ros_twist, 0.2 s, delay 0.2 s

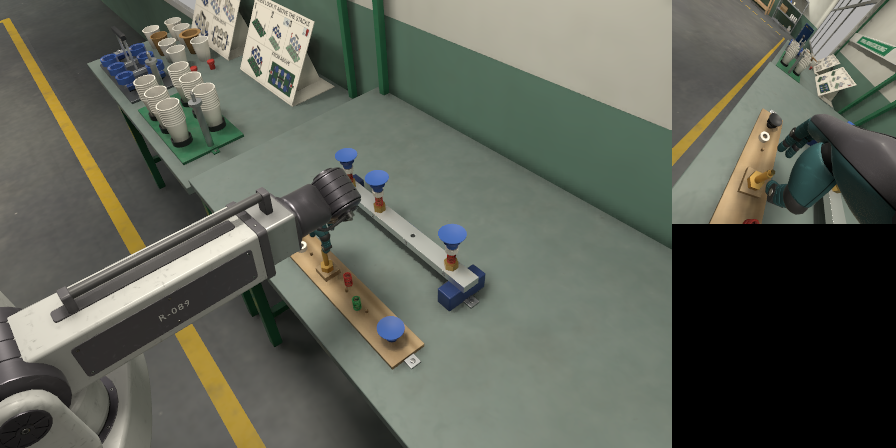R 508 291 114, -1 0 -100, -7 100 0, 42, tips 15 19 122, 23 76 123, 6 76 123, -9 32 78, -19 32 71. Base. Camera 396 -449 862, 14 71 -69, 94 -32 -13

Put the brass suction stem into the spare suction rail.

twist: {linear: {x: 0.001, y: -0.004, z: -0.112}, angular: {x: 0.00, y: 0.00, z: 0.00}}
gripper: {position: 0.042}
thumb: {thumb_x: 0.000, thumb_y: 0.000, thumb_z: 0.000}
index: {index_x: 0.000, index_y: 0.000, index_z: 0.000}
middle: {middle_x: 0.000, middle_y: 0.000, middle_z: 0.000}
ring: {ring_x: 0.000, ring_y: 0.000, ring_z: 0.000}
little: {little_x: 0.000, little_y: 0.000, little_z: 0.000}
cmd_vel: {linear: {x: 0.000, y: 0.000}, angular: {z: 0.00}}
